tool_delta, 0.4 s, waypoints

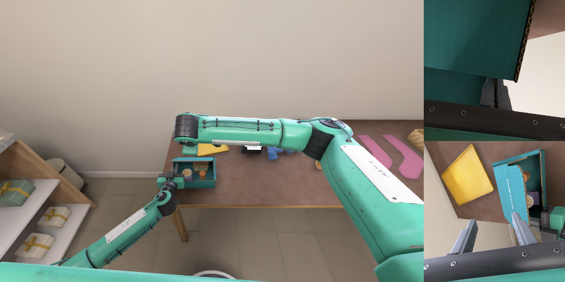R -71 473 453, -1 86 52, -6 52 -85, 58. L -177 646 476, 0 21 98, -100 1 0, 2. Base. Head 3 44. Camera 743, 0 70 71, 100 0 0

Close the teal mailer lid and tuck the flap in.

R479526541492502495500 L502501501500501500498 B500500500
